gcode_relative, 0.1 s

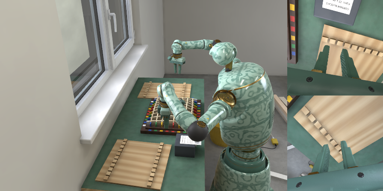R 589 -347 181, 0 0 -100, 98 -18 0, 25. L 389 379 179, 0 -1 -100, -26 97 -1, 25. Base. Camera -97 1543 1001, 42 -79 -45, -90 -44 -6

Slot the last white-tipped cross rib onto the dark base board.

T2 G91 G1 X-0.2 Y0.4 Z0.2
